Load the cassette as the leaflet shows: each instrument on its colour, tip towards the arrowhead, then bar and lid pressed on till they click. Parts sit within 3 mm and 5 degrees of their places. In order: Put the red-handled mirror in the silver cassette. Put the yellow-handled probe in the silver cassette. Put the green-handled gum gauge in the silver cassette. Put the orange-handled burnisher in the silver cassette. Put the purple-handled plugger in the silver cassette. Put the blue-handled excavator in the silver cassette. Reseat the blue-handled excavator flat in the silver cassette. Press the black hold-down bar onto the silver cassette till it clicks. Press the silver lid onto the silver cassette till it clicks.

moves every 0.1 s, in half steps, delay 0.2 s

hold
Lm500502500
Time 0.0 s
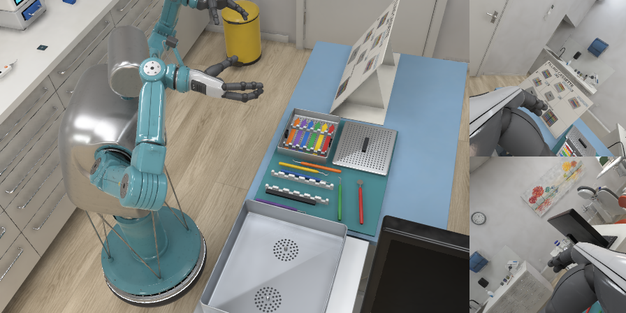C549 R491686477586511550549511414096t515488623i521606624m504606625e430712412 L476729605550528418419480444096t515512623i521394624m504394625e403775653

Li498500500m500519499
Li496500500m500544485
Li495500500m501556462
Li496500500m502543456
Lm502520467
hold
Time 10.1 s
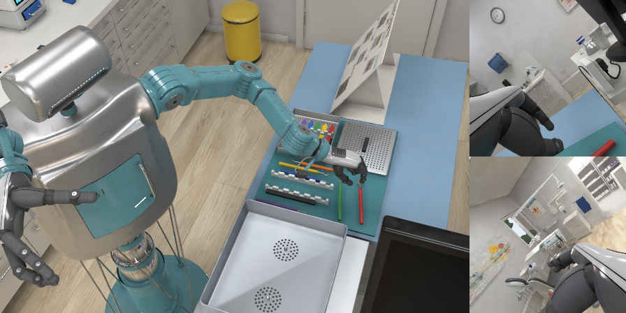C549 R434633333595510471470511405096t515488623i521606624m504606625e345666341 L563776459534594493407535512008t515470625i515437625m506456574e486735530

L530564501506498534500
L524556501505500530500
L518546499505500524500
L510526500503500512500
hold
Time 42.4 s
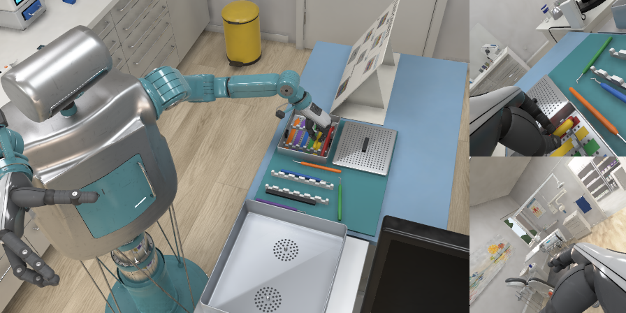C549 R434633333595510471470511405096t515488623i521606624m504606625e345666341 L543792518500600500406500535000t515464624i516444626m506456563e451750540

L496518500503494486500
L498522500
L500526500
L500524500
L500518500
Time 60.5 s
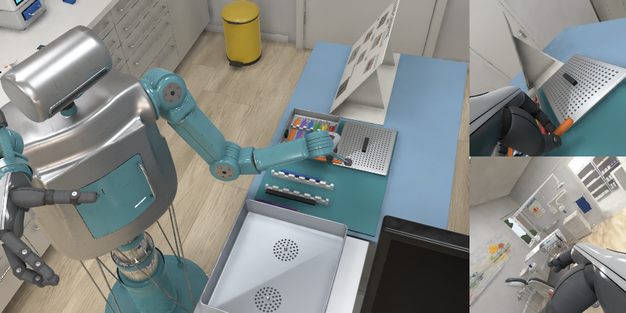C549 R434633333595510471470511405096t515488623i521606624m504606625e345666341 L550793496503600507465508407000t515463625i516443625m506456568e471768478

L475462523501532472500e431530561
L471472529505542472500e418526592
L466478536511552479500e412512615
L462482542517560489500e412494627
L460486544520564497500e416476626
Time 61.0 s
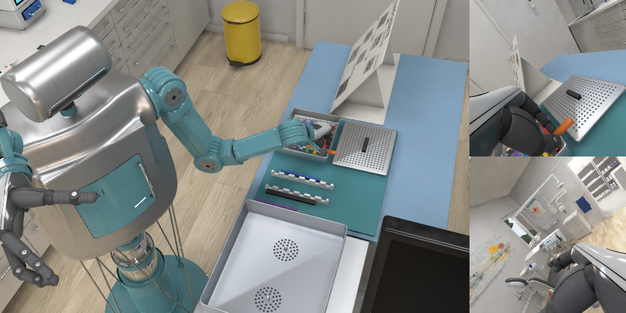C549 R434633333595510471470511405096t515488623i521606624m504606625e345666341 L546785501524597505443519420000t515463625i516443625m506456568e457773490

L460492544522566505500e424462622
L462498546522566507500e428444618
L462502546522564509500e432428616
L462508544519562511500
L466512542517558513500
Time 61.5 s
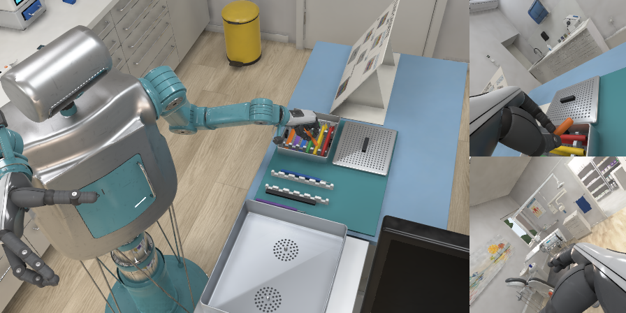C549 R434633333595510471470511405096t515488623i521606624m504606625e345666341 L535782513528596508409529471000t515463625i516443625m506456568e435766523

L474514537511550515500
L480516531505542518500e495420562
L483520525501534518500e504444540
L485522521499528516500e507464524
L489528517497522514500e506486510
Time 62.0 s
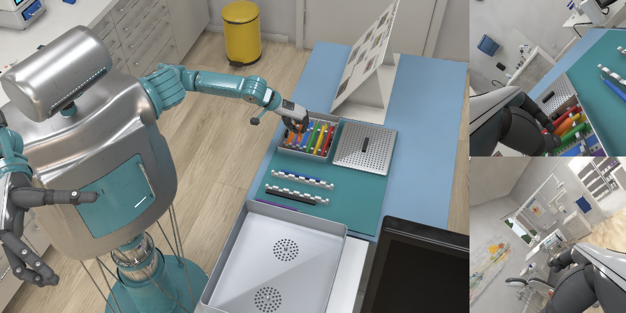C549 R434633333595510471470511405096t515488623i521606624m504606625e345666341 L527786522518598508403517520000t515463625i516443625m506456568e427743547

L493530512497516510500e506504498
L496520506
L498508502
hold
hold
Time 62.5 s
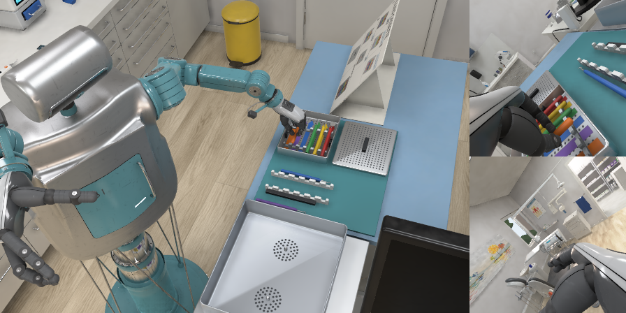C549 R434633333595510471470511405096t515488623i521606624m504606625e345666341 L525792525511599504406509534000t515463625i516443625m506456568e428739549

L500518498e499520488
L502534498e497540474
L500536498e499534476
L500528498
L500520500
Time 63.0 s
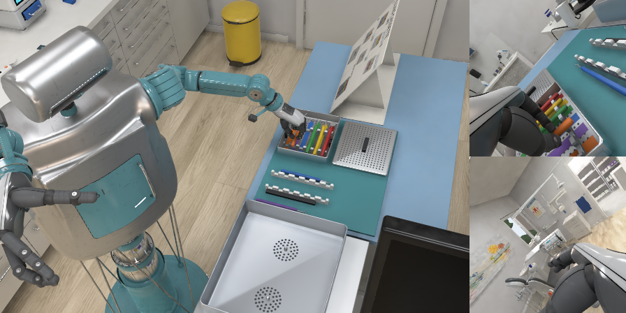C549 R434633333595510471470511405096t515488623i521606624m504606625e345667341 L525796525511599504406509533000t515463625i516443625m506456568e428743547

L500514500t500494498i500504499
L500506500t500498500i500501500
Lt500501500i500499500
Lt500501500i500499500
Lt500502500i500498500
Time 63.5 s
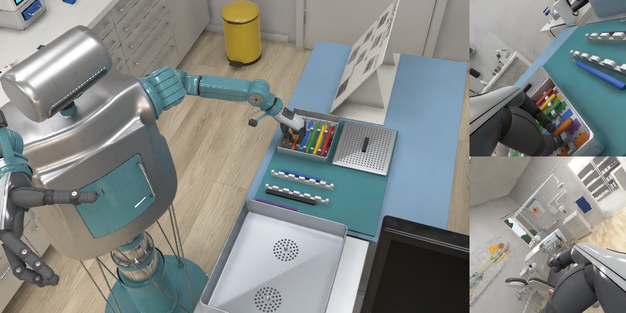C549 R434633333595510471470511405096t515488623i521606624m504606625e345666341 L525800525511599504406509533000t515464625i516443625m506456568e428746545

Lt501502500i500497500
hold
Lt501502500i500499500m500500501
Lt500502499i500499500m500500502
Li499499500m500501504
L500500500500500502500
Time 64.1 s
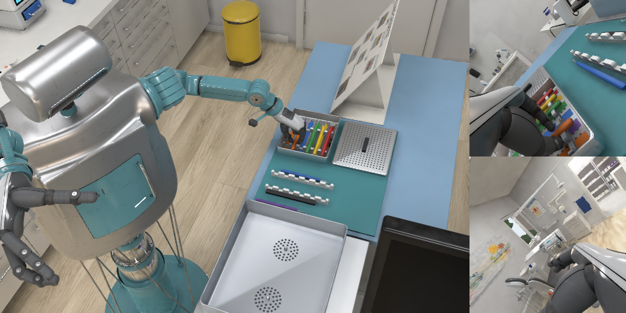C549 R434633333595510471470511405096t515488623i521606624m504606625e345666341 L525800525511599504406509533004t516467625i516440625m506456569e428746545

L504500500503500514500t499500500m500501503
L506502500505500526500m500500502
L508502498508500532500
L508502498508500532500m500499501
L508502498506502532500m500499501
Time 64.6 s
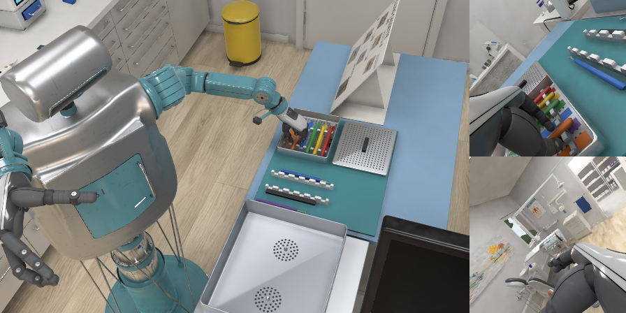C549 R434633333595510471470511405096t515488623i521606624m504606625e345666341 L525801525498600507406496533005t515468624i515439625m506457573e433744546

L506502498506502532500
L506502498506500532500
L508502498505500530500
L506502500505500518500
L502500500502500506500
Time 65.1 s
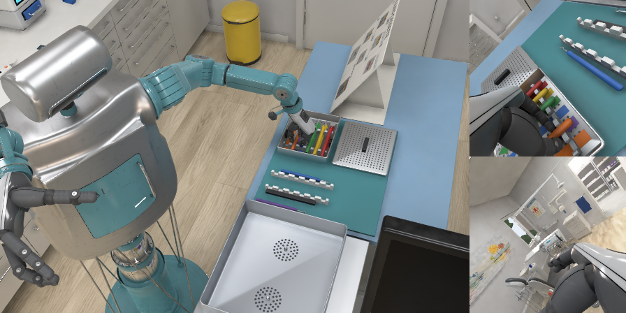C549 R434633333595510471470511405096t515488623i521606624m504606625e345666341 L526801525469594512412467533005t515468624i515439625m506456574e450739549

hold
Lt500498500i500502500
Lt500495500i500504500
hold
Lt500498500i500505500
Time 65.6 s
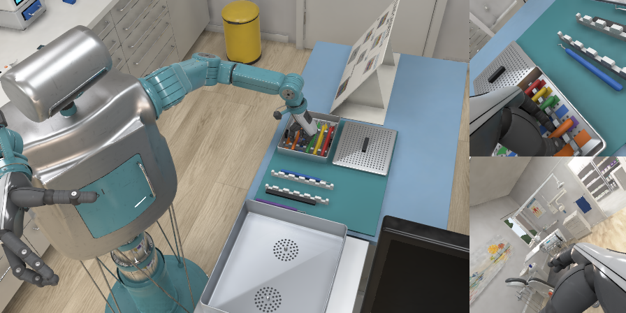C549 R434633333595510471470511405096t515488623i521606624m504606625e345666341 L526801525464592514414462533004t515467624i516440625m506456574e455737548

Lt500501500i500505500
Lt500497499i500502499
Lt501492498i501505498m500500498
Lt502486496i502508496m500500497
Li502510496
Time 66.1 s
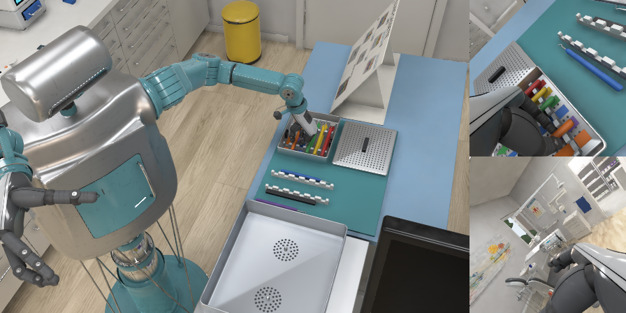C549 R434633333595510471470511405096t515488623i521606624m504606625e345666341 L526801525464592514414462533001t515466625i516444626m506456574e455737548

L500496500t501487496i502511496m500500497
L500492500t501488496m500500497
L500482500m500500497
L498474500m500500497
L488472505
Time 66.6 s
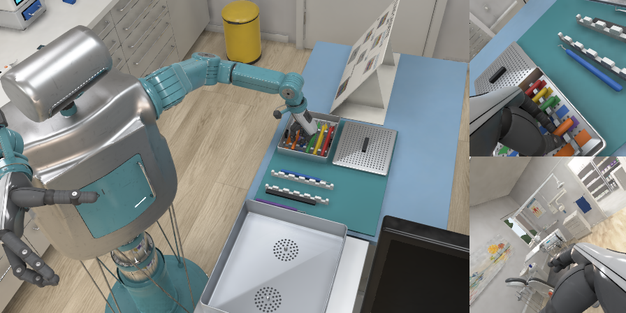C549 R434633333595510471470511405096t515488623i521606624m504606625e345666341 L526800525464592514414462533000t515463624i517444625m506456570e455737548

L477476511m500500497e474506503
L473480513e470518497
L476484509m500500497e474512499
L486490505e488504501
hold
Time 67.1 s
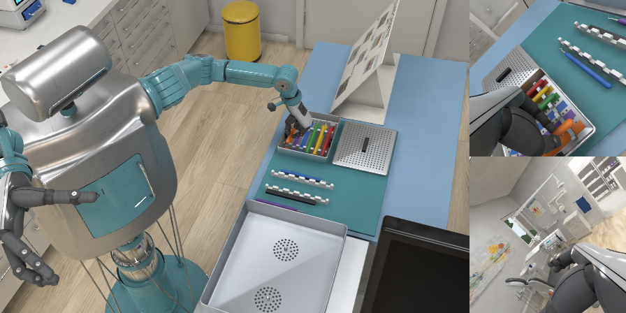C549 R434633333595510471470511405096t515488623i521606624m504606625e345666341 L521793527465593513413462533000t515463624i517444625m506456566e450737549

Lm500499498
hold
L500502500502500500500
L500506498508496498500
L500510498514492495500
L498516498510494496500
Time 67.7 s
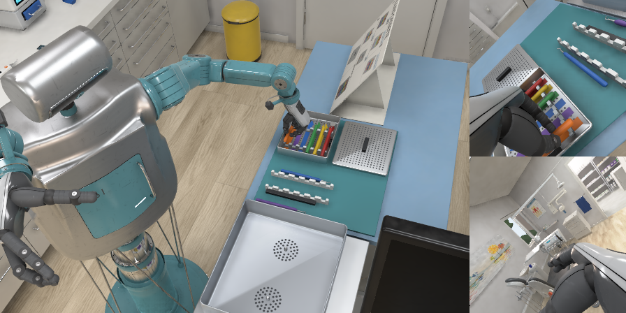C549 R434633333595510471470511405096t515488623i521606624m504606625e345666341 L520793527464592514413462532000t515463624i517444625m507455563e449738549

L498522500
L500524500
L500522500
L500518500
L500514500
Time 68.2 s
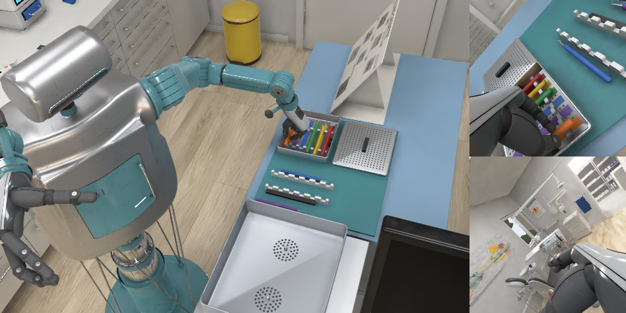C549 R434633333595510471470511405096t515488623i521606624m504606625e345666341 L520797527466592519411462527000t515463624i517444625m507455563e448739549

L500508500
L500504500t502492497i501508497
Lt500497499i500503499
L502500500t500501500i500499500
Lt500501500
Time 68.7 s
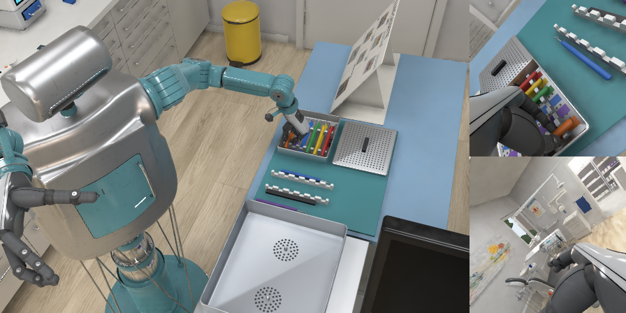C549 R434633333595510471470511405096t515488623i521606624m504606625e345666341 L520801527466592518411462527000t515463624i517444625m507455563e448740548

Lt500501500i500498500
Lt500502500i500497500
Lm500500501
Lm500500502
Li499499500m500503504
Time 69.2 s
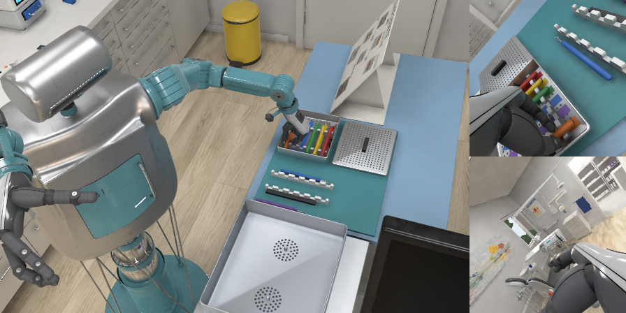C549 R434633333595510471470511405096t515488623i521606624m504606625e345666341 L520801527466592518411462527003t515466624i517441625m507455563e448741548

Lm500500505
L500498500m500502505
L500492500m500500506
L500486500m500500505
L502480500m500499505
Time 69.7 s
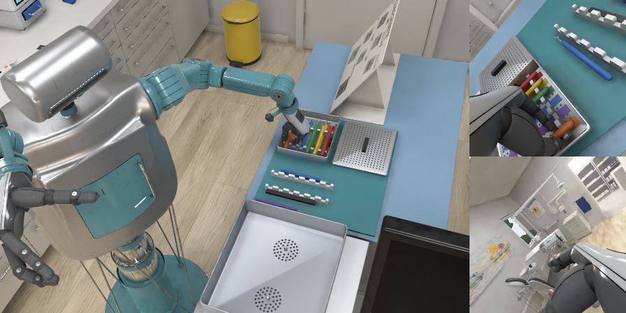C549 R434633333595510471470511405096t515488623i521606624m504606625e345666341 L520800527466592518411462527005t515467624i516439625m507456568e448740548

L502472498m500500502
L502464498m500500502
L502460500
L502474500
hold
